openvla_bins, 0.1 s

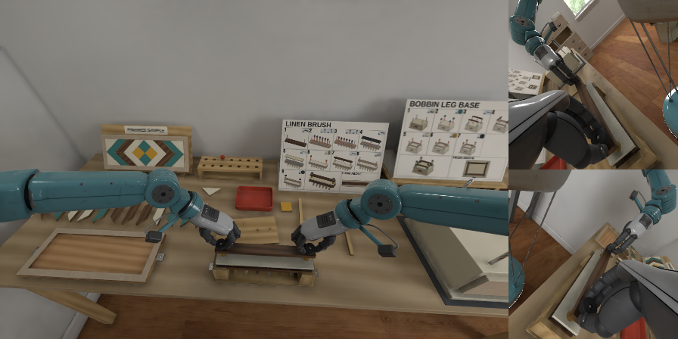R 147 206 526, 0 74 68, -100 -5 6, 20, tips 15 29 124, 21 65 126, 4 64 124. L -89 195 535, -1 74 68, -100 -4 2, 20, tips 14 -29 124, 21 -65 125, 4 -63 124. Base. Camera 1426, 0 -74 -67

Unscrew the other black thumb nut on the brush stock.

128 128 128 126 108 110 14 128 128 128 128 128 128 128 128 128 128 127 128 128 109 109 12 128 127 127 128 128 128 128 128 128 128 128 128
